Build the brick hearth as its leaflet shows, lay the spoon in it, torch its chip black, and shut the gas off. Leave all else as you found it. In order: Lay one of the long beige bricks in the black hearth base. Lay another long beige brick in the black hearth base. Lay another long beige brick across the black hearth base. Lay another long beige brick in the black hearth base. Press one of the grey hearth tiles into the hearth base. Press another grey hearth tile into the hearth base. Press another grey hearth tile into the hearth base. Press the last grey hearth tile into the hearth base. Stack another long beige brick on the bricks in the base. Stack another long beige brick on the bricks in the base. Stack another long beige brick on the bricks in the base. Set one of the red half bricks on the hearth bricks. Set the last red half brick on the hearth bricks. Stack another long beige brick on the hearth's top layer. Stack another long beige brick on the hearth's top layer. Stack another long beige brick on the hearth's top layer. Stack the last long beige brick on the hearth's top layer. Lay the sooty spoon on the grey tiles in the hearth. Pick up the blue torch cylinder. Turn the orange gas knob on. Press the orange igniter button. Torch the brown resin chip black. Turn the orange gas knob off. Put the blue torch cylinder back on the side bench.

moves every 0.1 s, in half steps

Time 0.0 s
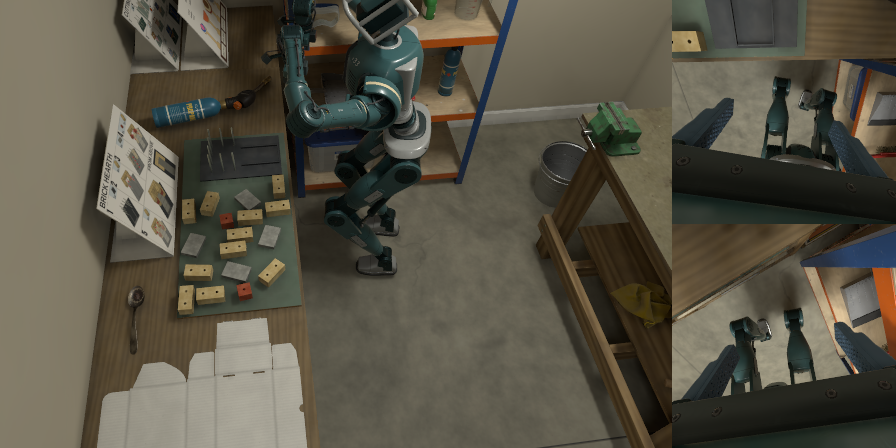C553 R476835689501600500512500599110e496791761 L472811615500600500511500599110e483773543

hold
B500501500
B499505500
B497510500
B495516500
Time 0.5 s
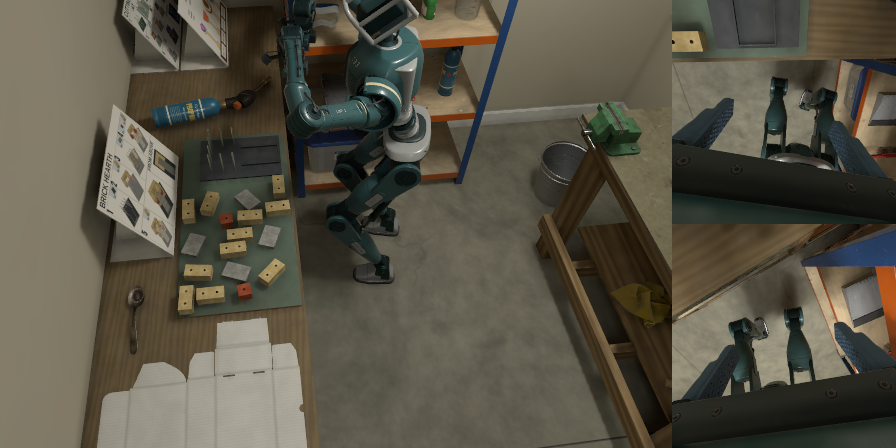C553 R477835687501600499512500599110e497791759 L472811613500600500511500599110e483773541

B494521500
B494525500
B493528500
B492531500
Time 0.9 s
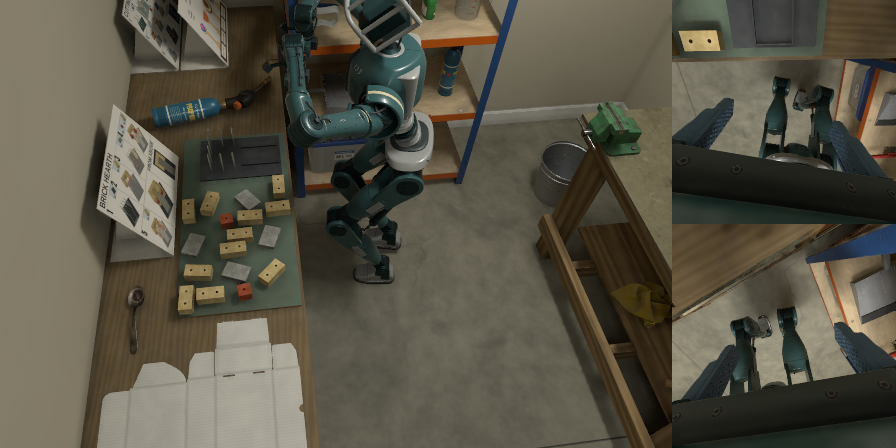C553 R478835676501600499512500599110e498791749 L473811603500600500511500599110e485773531

B490534500
B490536500
B490538500
B490538500
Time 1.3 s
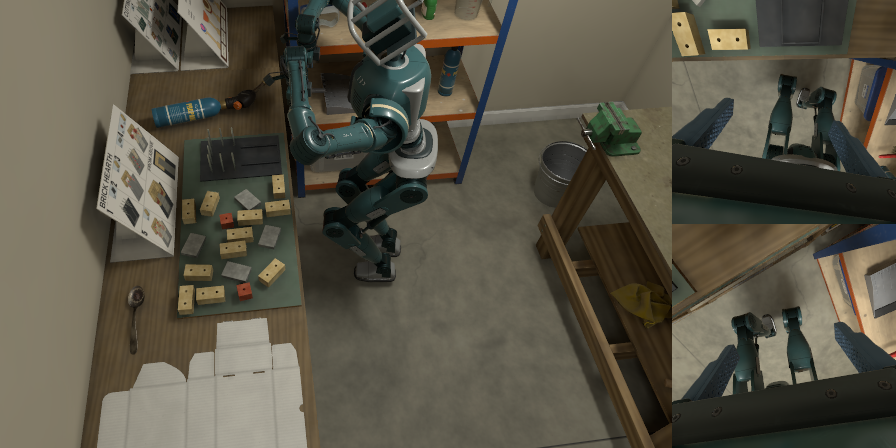C553 R480835661501600500512500599110e500791734 L476811587500600500511500599110e487773516

B490538500
B490537500
B490535500
B491532500
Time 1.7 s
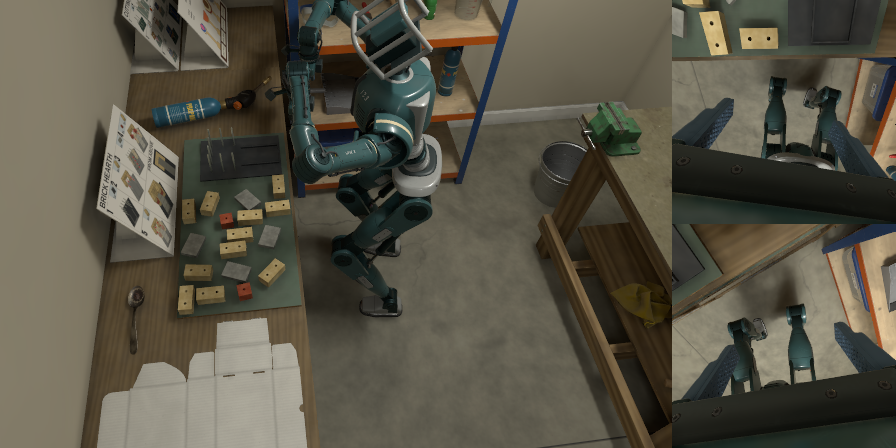C553 R483835645501600500512500599110e503791717 L478811571500600501511499599110e489773500

B492530500
B493526500
B494522500
B495517501
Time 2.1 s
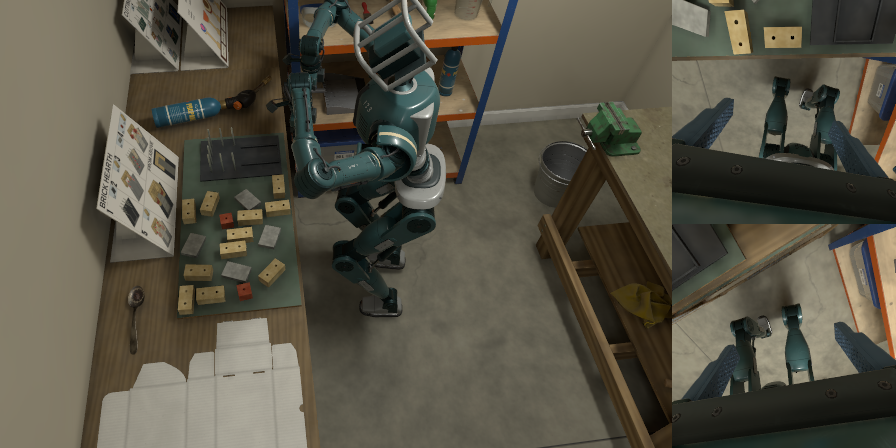C553 R484835634501600500512500599110e504791706 L479811560500600501511499599110e491773488

B497513500
B498508500
hold
B500502503
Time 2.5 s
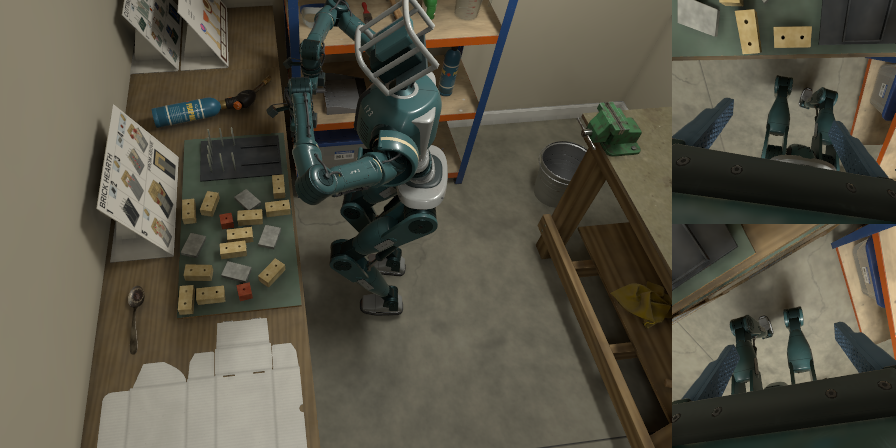C553 R485835629501600500512500599110e505791702 L480811555500600501511499599110e492773484

B501505507
B502510511
B503514515
B503517519
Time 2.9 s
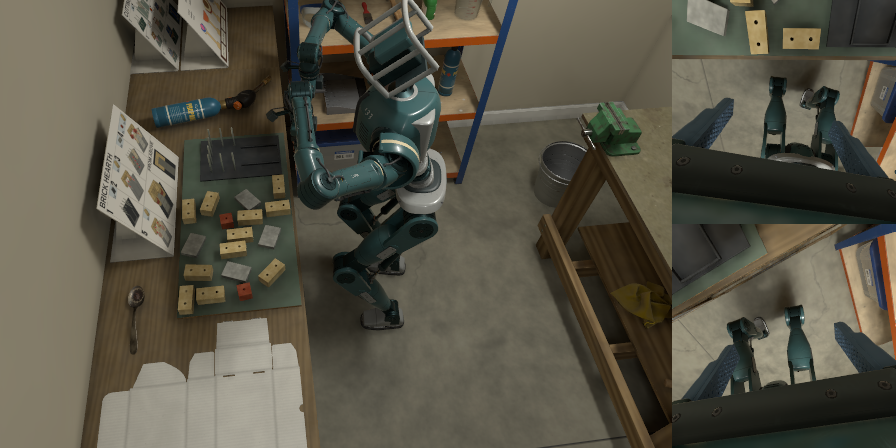C553 R483835624501600500509500600110e500791697 L480811550500600500508500600110e493773479

B503520522
B503524526
B504527529
B505529533
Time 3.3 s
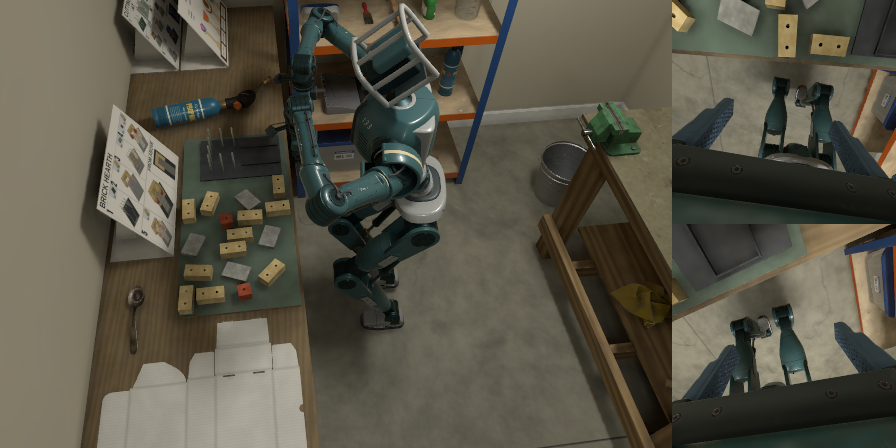C553 R478835608501600500502500600110e490791682 L481811534500600500501500600110e499773464

B505531535
B505534538
B505536540
B505537542
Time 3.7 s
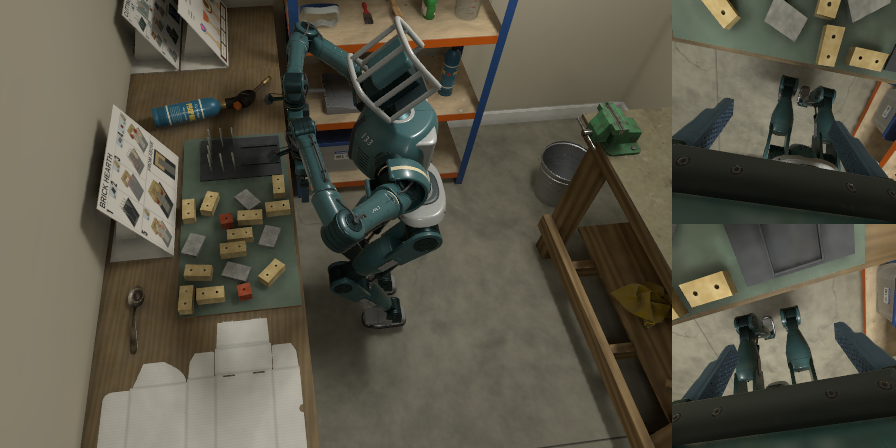C553 R472835585501600500491500600110e476791660 L483811512500600500490500599110e510773444

B505538543
B506539544
B506540545
B506541545
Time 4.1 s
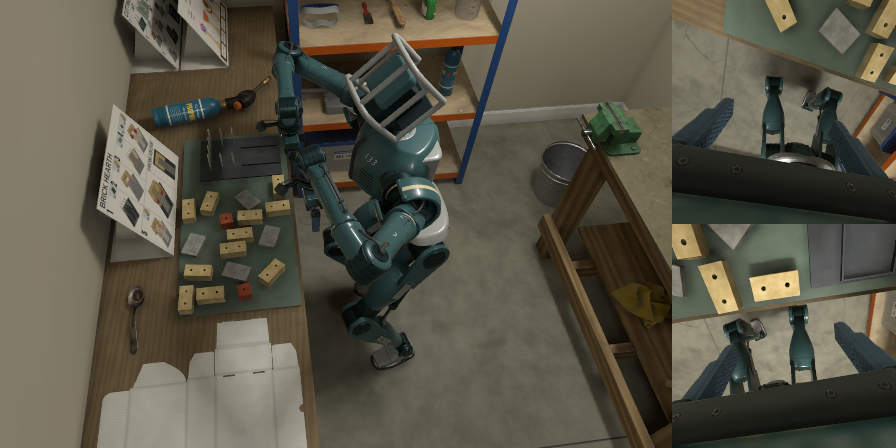C553 R470835561501600500479500598110e464791632 L489811489500600501479499598110e525773423

B505541545
B505540545
B506538544
B506537542
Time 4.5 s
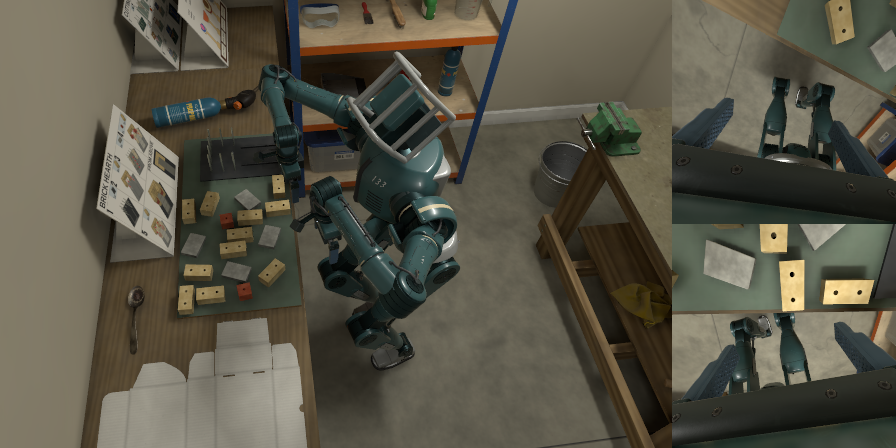C553 R471835528501600500465500594110e455791602 L500811461500600501464499593110e543773402

B505536540
B505535538
B505532536
B505529534
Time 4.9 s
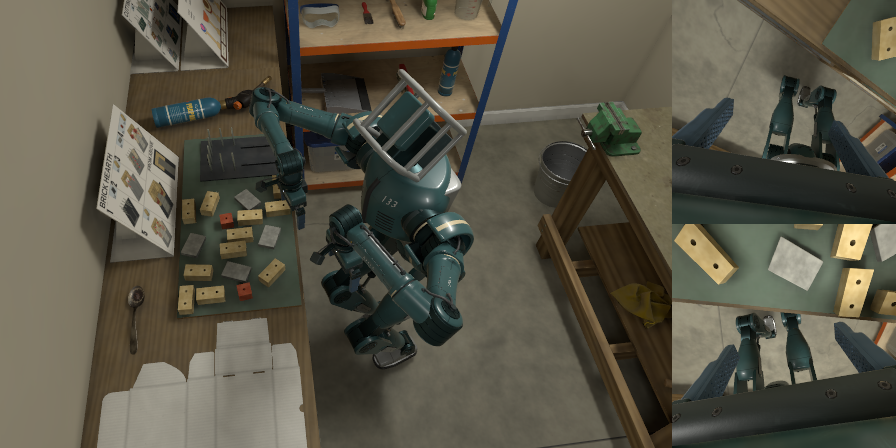C553 R474835504501600500455500589110e450791575 L511811440500600501454499589110e561773387

B504527531
B504524527
B503521523
B503518520
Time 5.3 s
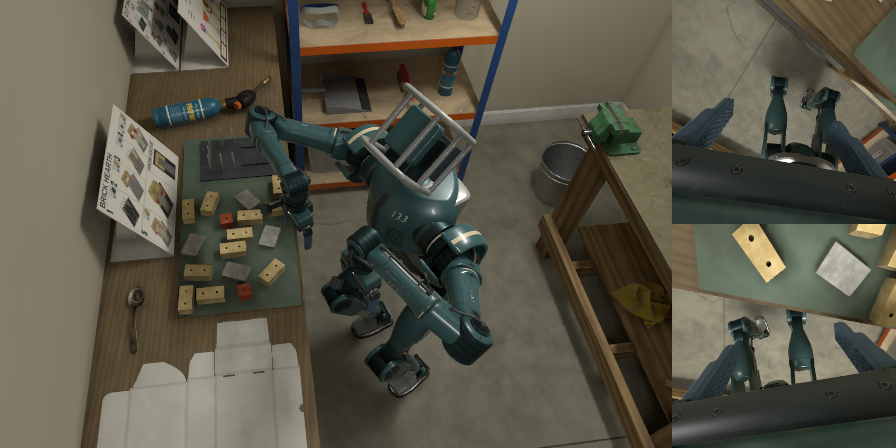C553 R479835487501600500448500585110e449791556 L521811426500600501447499585110e574773377

B502514516
B502510512
B501507507
B501504503
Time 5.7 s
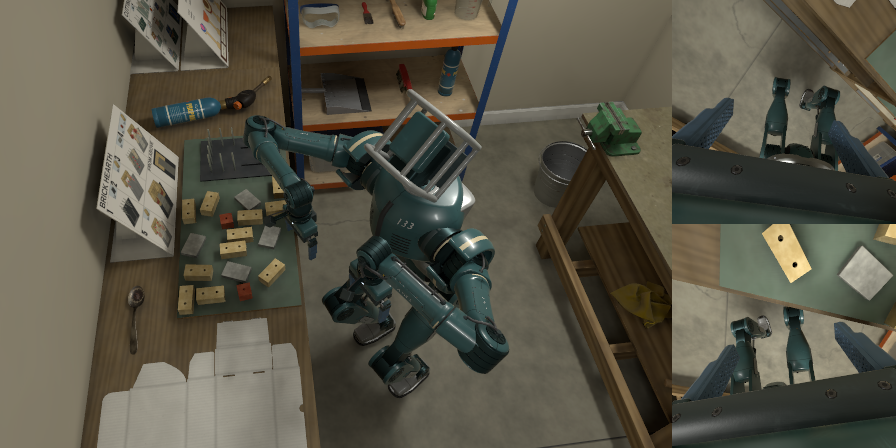C553 R481835479501600500444500583110e449791547 L526811420500600501444499583110e581773373

hold
hold
hold
R500494500 L500494500
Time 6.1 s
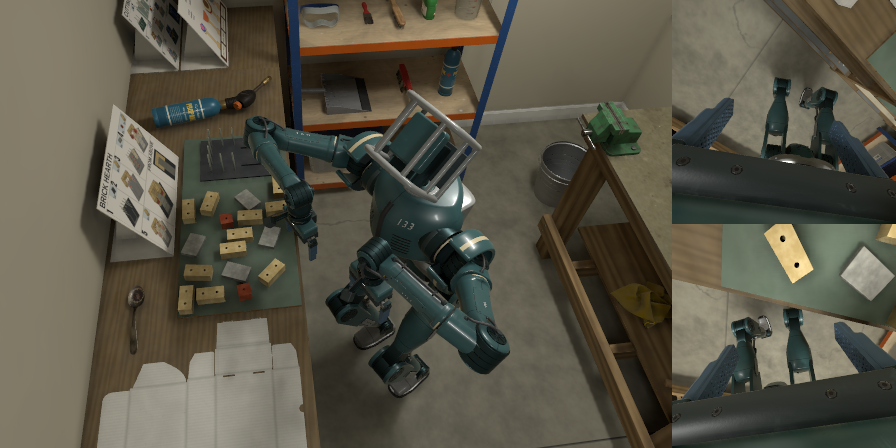C553 R481835479501600500444500583110e449791547 L526811420500600501444500583110e581773373

R500482500e500482500 L500482500e500482500
R500468500e500466500 L500468500e500466500
R500456500e500456500 L500456500e500456500
R500448500e500454498 L500448500e500454502
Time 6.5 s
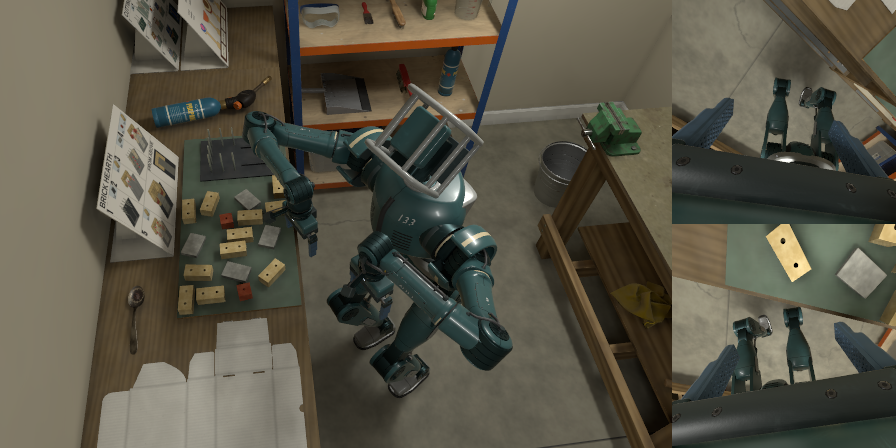C553 R481830479501600500444500583110e449785547 L526806420500600500444500583110e581767373

R500448500e500454498 L500448500e500454502
R500454500e500456500 L500454500e500458500
R500458500e500458500 L500460500e500460500
R500462500e500460500 L500464500e500462500
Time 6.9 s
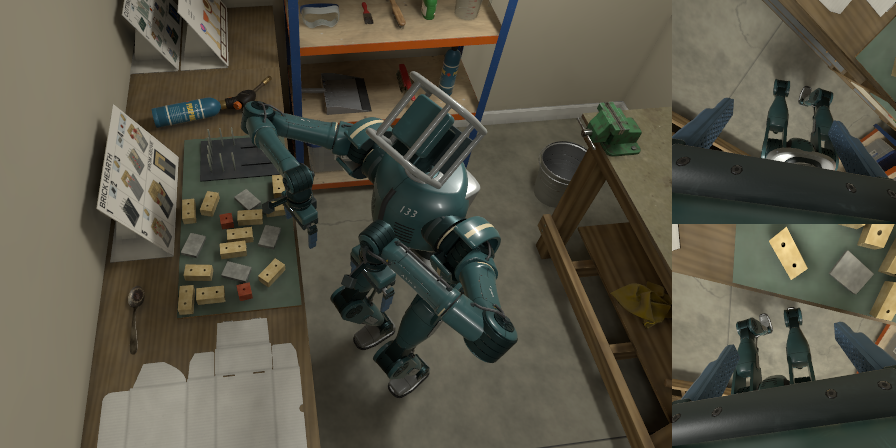C553 R481818479501600500444500583110e449776547 L526795420500600501444499583110e581758373

R500464500e500462500 L500462500e500462500
R500462500e500462500 L500462500e500462500
R500462500e500462500 L500462500e500462500
R500462500e500462500 L500464500e500462500
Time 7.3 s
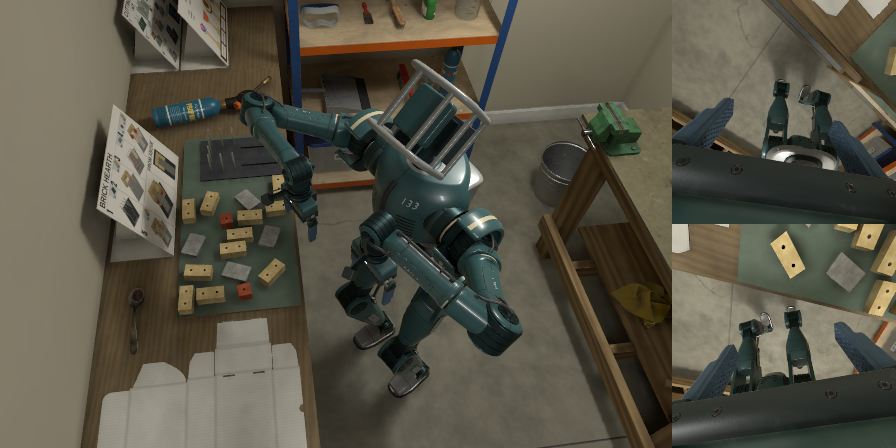C553 R481810479501600500444500583110e449767547 L526787420500600501444500583110e581750373

R500464500e500462500 L500462500e500462500
R500464500e500462500 L500464500e500462500
R500470500e498466500 L500470500e500464498
R500484500e498476500 L500484500e500474496
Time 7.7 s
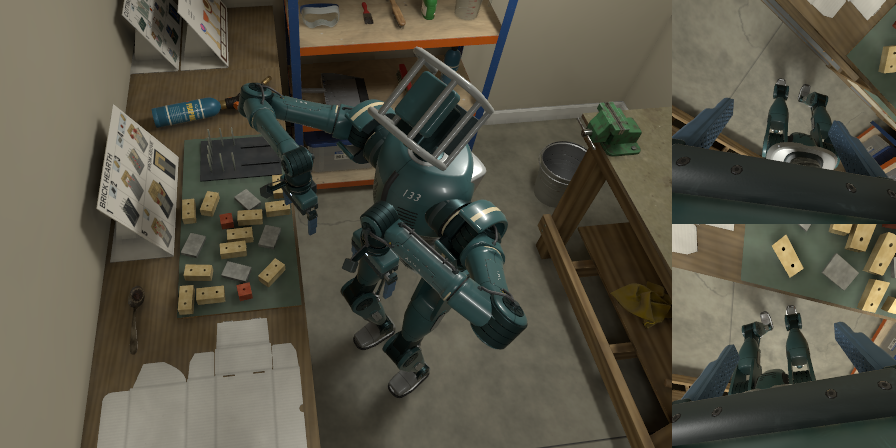C553 R481803479501600500444500583110e449760547 L526779420500600500444500583110e581742373

hold
R500500500 L500500500
hold
hold
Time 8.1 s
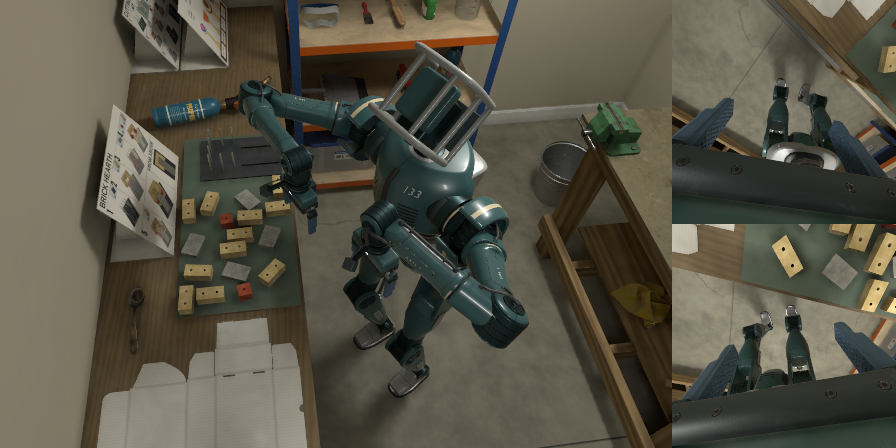C553 R481802479501600500444500583110e449758547 L526779420500600501444500583110e581740373

R502500500500500498496 L500498498
R516502500497504488500 L503498486
R534504499494512473495 L509500473
R555504497492520455500 L517500449
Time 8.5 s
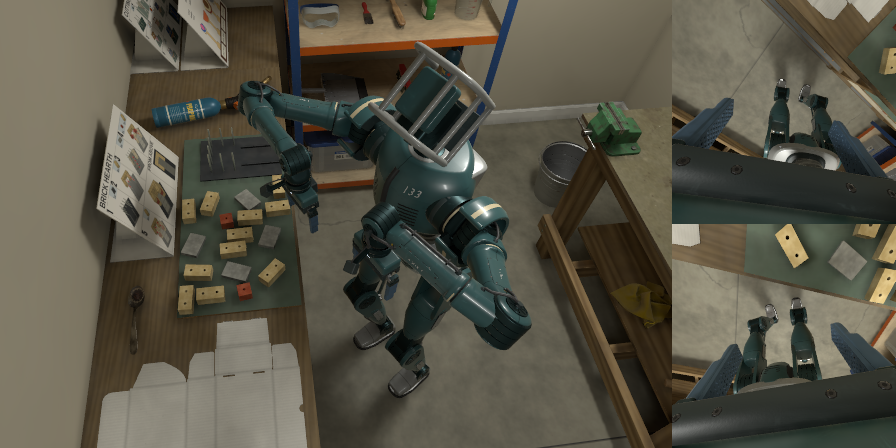C553 R485803479510599498448507585103e449760548 L527779417500600501444499583110e583742372

R571498493489528441496 L523500428
R580480487489538427500 L524500414
R580462481488546416496 L526500412
R565444472488552413500 L526498414
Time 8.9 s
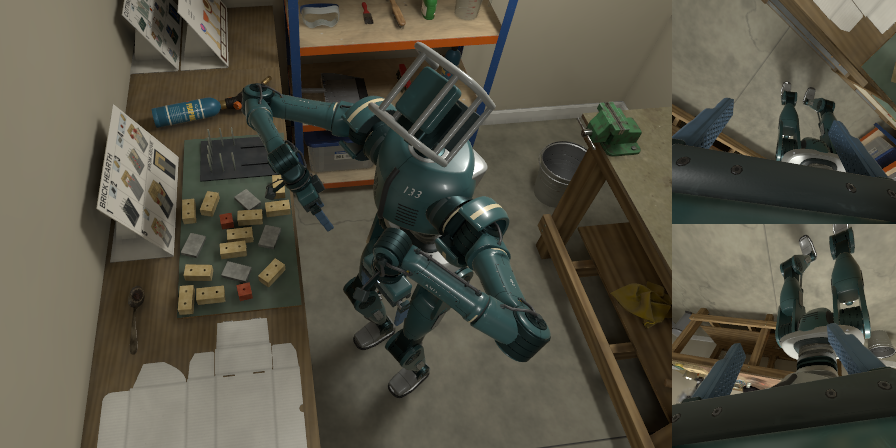C553 R500799476554582482482532593095e449770557 L532779401500600501444499583110e594749369

R543430466492556413497e518538560 L524498420
R516420461496560413500e524530563 L518500437e532514501
R490416459500564414496e528528565 L512500459
R460420458502566414500e530522561 L506498482
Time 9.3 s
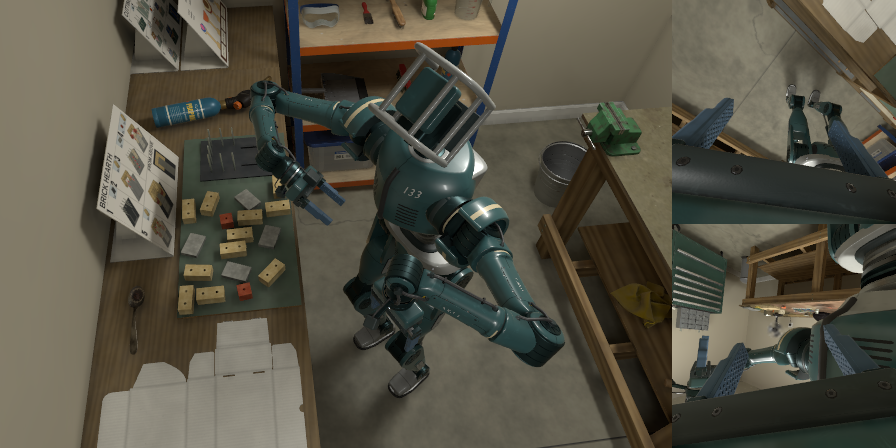C553 R505785470577544454535530589088e454777570 L536779388500600501444499583110e602753369

R433428462506568414496
R405442465508570414500
R384456473510570417497 L498498500
R365480485514572417500
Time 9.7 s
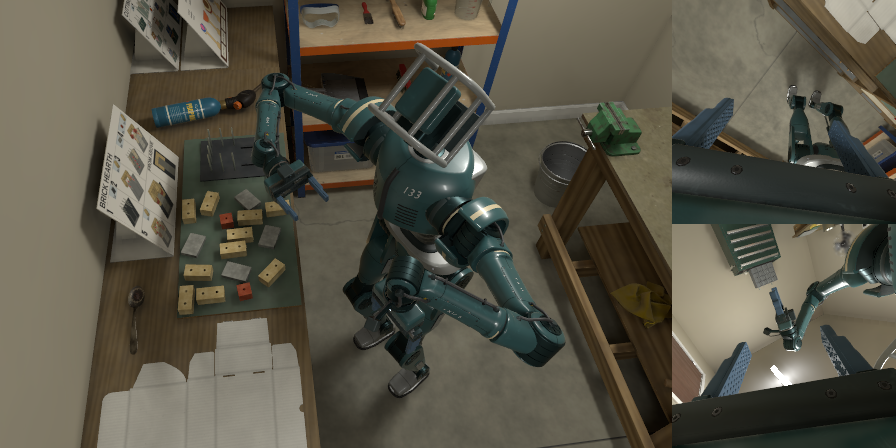C553 R486771461554499416583482553081e461780583 L536779387500600501444499583110e602754369

R351502500518572417496
R344528519520574419500
R344552538520576419496
R350572560521576422500
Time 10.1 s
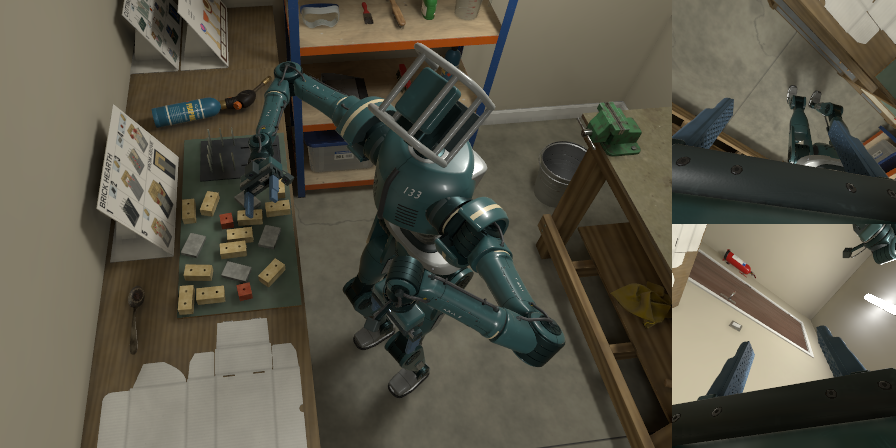C553 R454776465501496400570429503073e470778594 L536779387500600501444499583110e602753369

R358588579523576424497
R376606605525578424500
R398624627527580422496
R430634646529578422500
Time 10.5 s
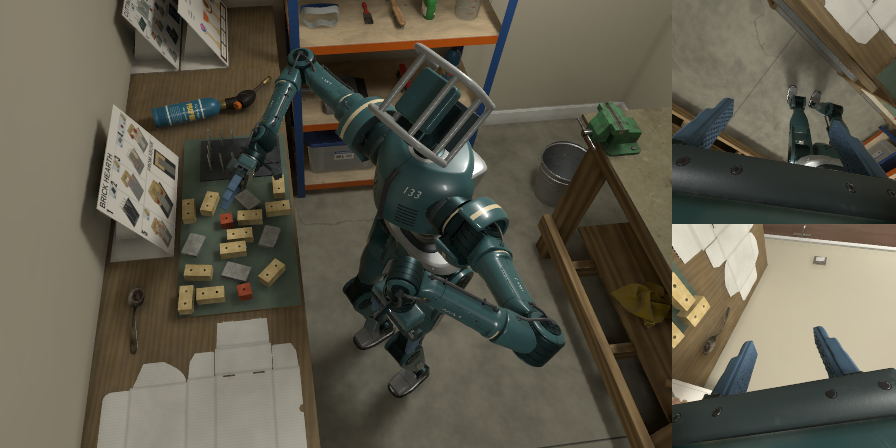C553 R430794482458522412521408467066e480772602 L536779387500600501444499583110e602753369

R461638659533576423496
R500638671535574423500
R538630678538572421497e548464521
R580616678538570419500e550462519
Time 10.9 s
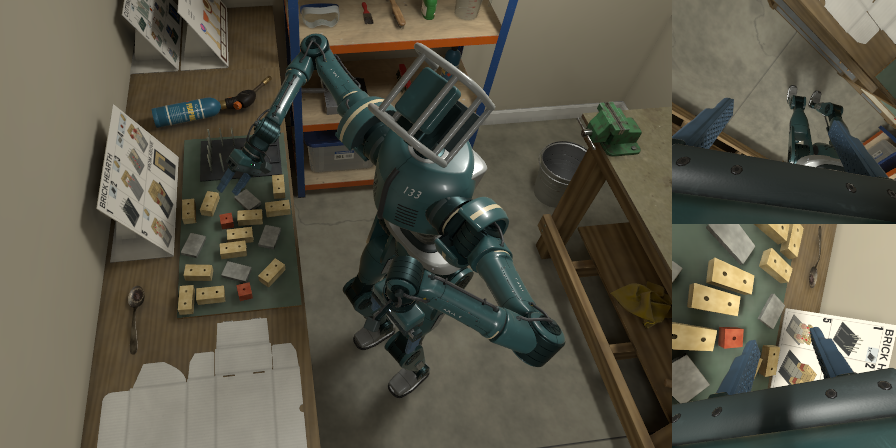C553 R425823516445568452449427455059e491763608 L536779387500600501444499583110e602753369

R609596669536566419496e549462515
R623568642533556425500
R618542610526544434496
R596520573519532452500
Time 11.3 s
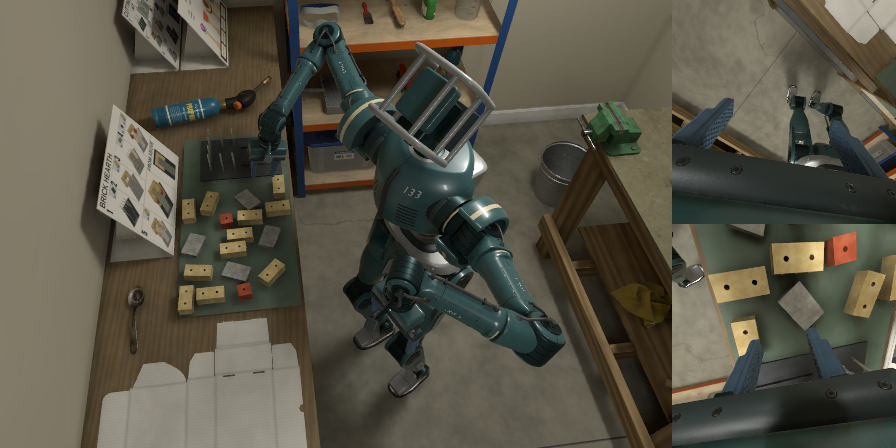C553 R450841551485599494404483479051e500755610 L536779387500600501444499583110e602753369

R568510547513520467500
R536504521506510482500
R511502507
R500500502500500498500
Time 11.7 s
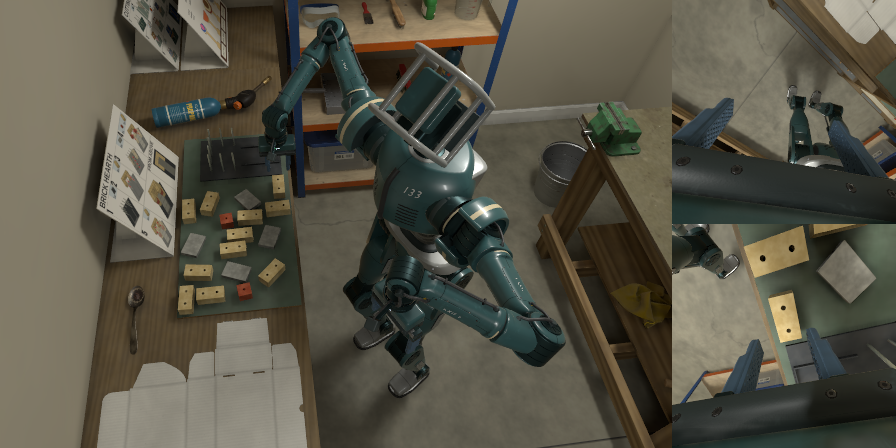C553 R459842558499600500401499488051e503752610 L536779387500600501444499583110e602753369

hold
hold
R498514500
R498530500
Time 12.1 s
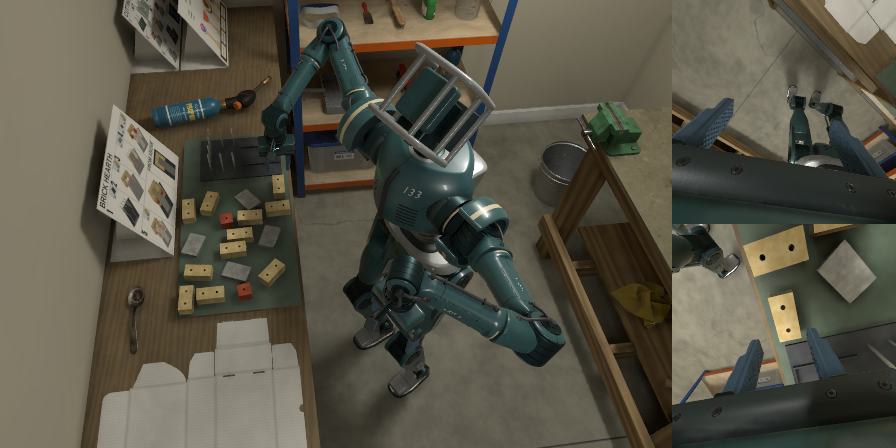C553 R459843558500600500401500488051e502753610 L536779387500600501444499583110e602753369

R496554502
R494572501500502500500
R494574501
R496566502
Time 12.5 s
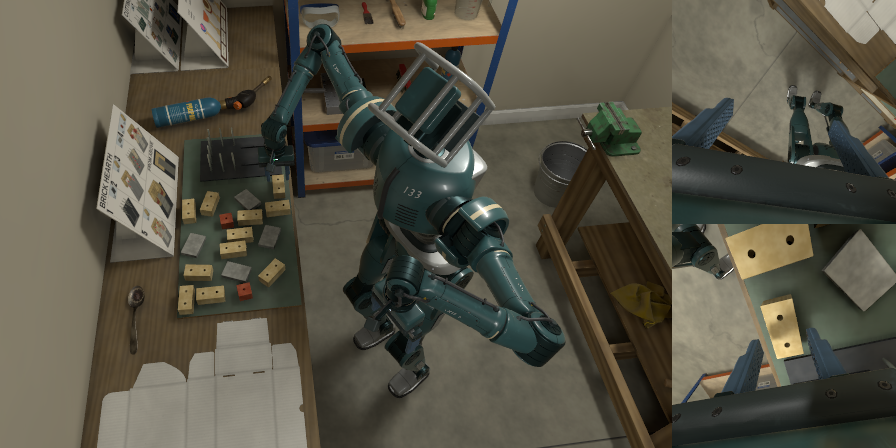C553 R458857558500600500401500489051e495757608 L536779387500600501444499583110e602753369

R500548500
R502532500
R500516500
hold
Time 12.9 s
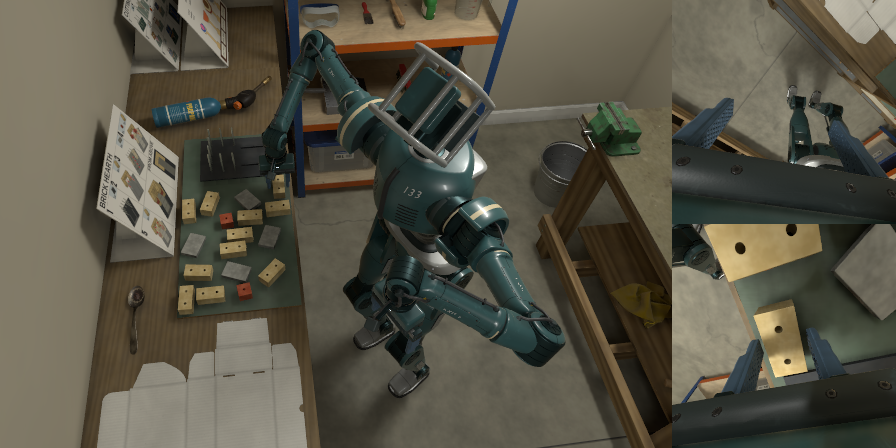C553 R458864558500600500401500489051e491761607 L536779387500600501444499583110e602753369

hold
R500498500500500500477
hold
R500500500
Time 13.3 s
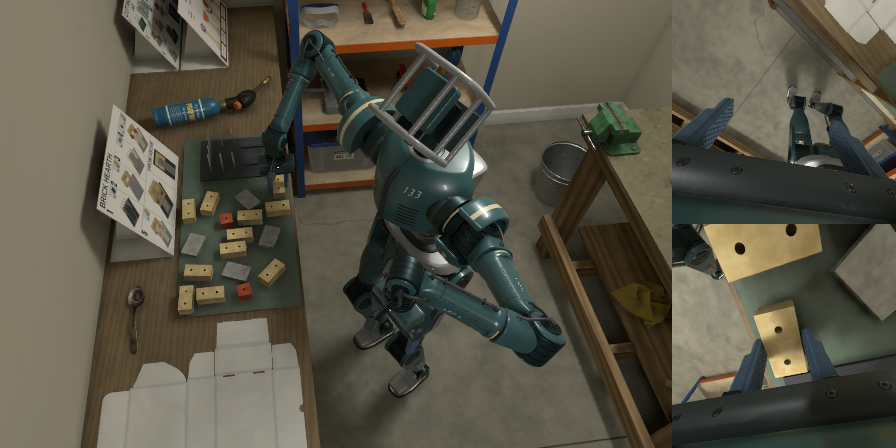C553 R458864558500600500401500489039e491761607 L536779387500600501444499583110e602753369

hold
hold
hold
R500484500
R500464500
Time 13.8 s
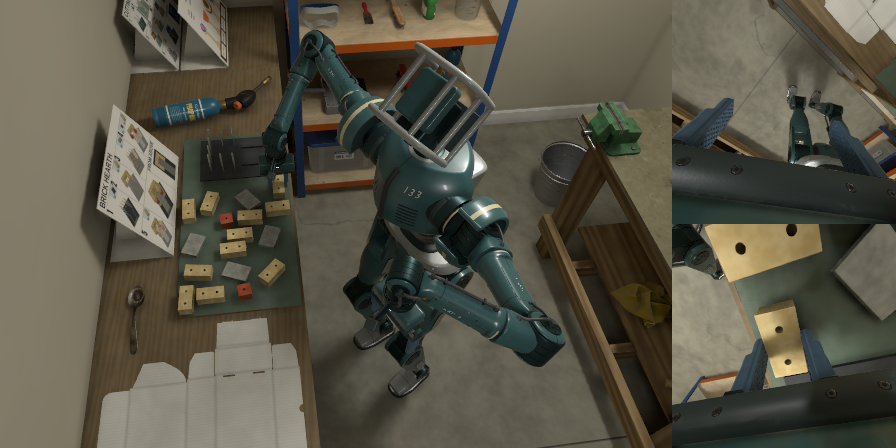C553 R458864558500600500401500489038e491760607 L536779387500600501444499583110e602753369

R496432502e537476512
R491408505
R476402516
R459414528
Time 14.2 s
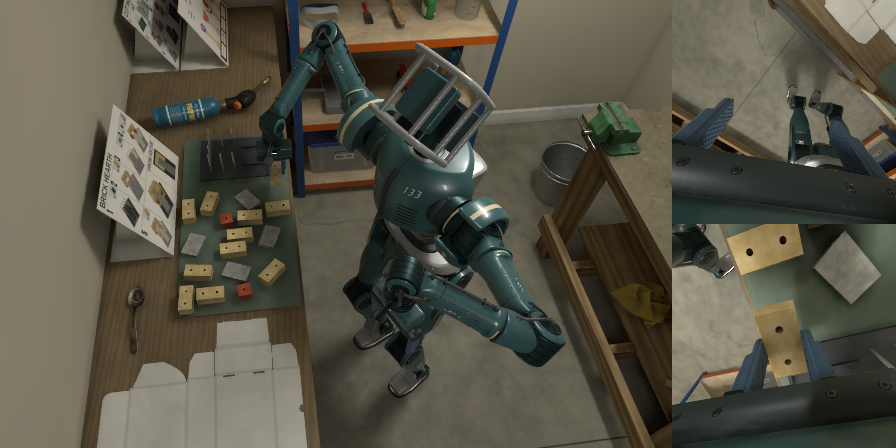C553 R457849559500600500401500489038e500754609 L536779387500600501444499583110e602753369

R436436544502498500500
R419458555
R406478561
R397492567500500500500
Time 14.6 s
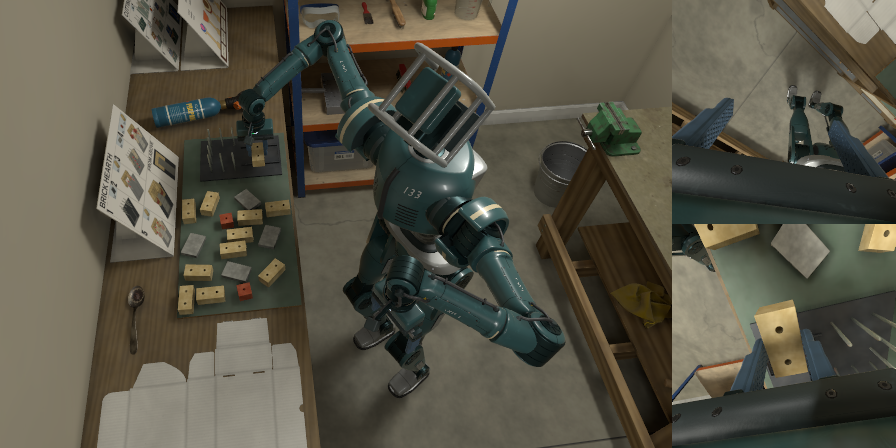C553 R440836570500600500401500488038e499755609 L536779387500600501444499583110e602753369

R395498569
R397500571
R397500571502498502500
R397500571
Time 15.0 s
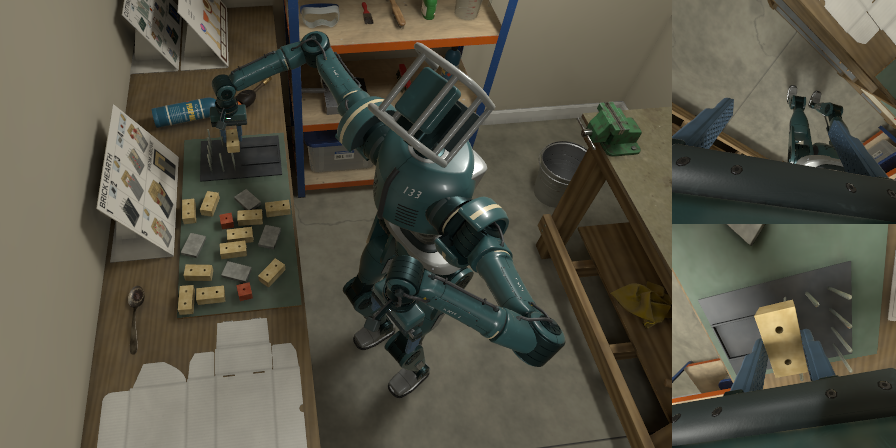C553 R421836583501600500401501488038e488763606 L536779387500600501444499583110e602753369

R399500567
R406500563502500502500
R431502548
R457502530
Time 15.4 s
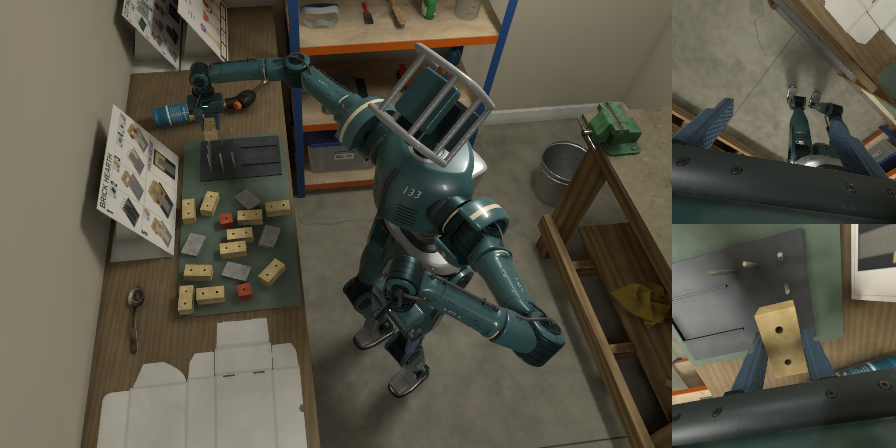C553 R400837597501600499401501487038e475776598 L536779387500600501444499583110e602753369

R479500514
R491498505
hold
hold
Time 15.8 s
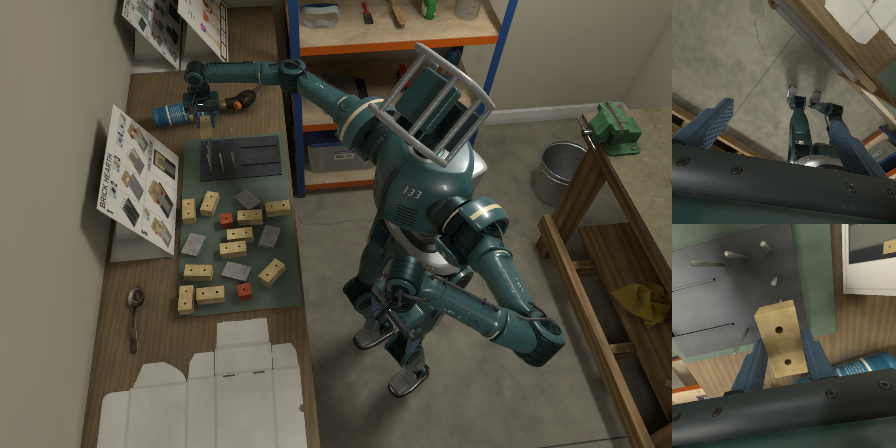C553 R397837599500600500401500487038e472778595 L536779387500600501444499583110e602753369

R500504502
R500512504
R498520504
R498526504500502498500
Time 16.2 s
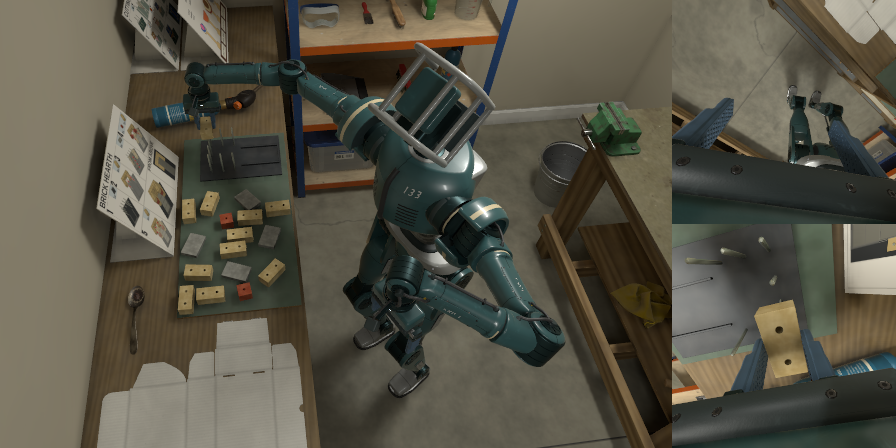C553 R397839600500600500401500487038e472779595 L536779387500600501444499583110e602753369

R498536500
R500548500500500500500
R500568500e491514491
R500580500e485520485
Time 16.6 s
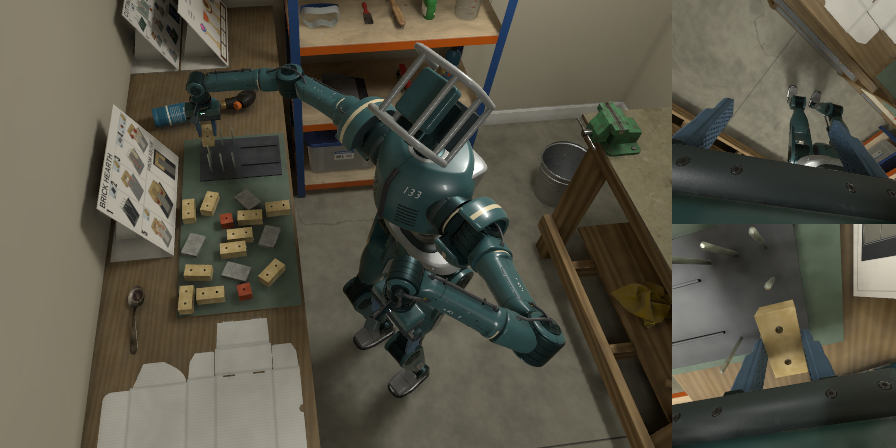C553 R396847600501600500401501487038e470782593 L536779387500600501444499583110e602753369

R498574500
R498556500
R498532500
R498518500
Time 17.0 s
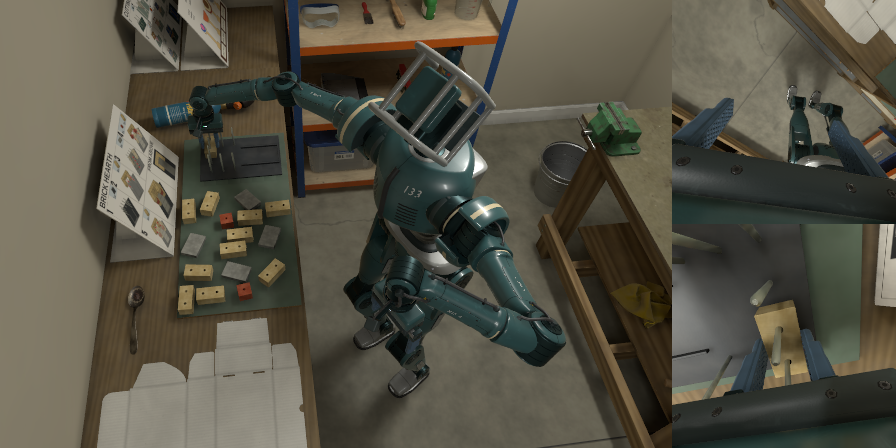C553 R397862600501600500401501488038e468786590 L536779387500600501444499583110e602753369

hold
hold
hold
R498502500500500500512
hold
